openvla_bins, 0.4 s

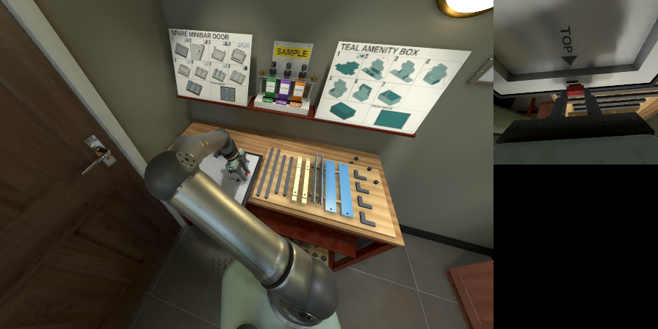R -3 49 785, 46 69 57, 31 -72 62, 32. Base. Camera 697, 0 -66 -75

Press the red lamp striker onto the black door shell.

127 134 129 128 128 128 1 128 128 128
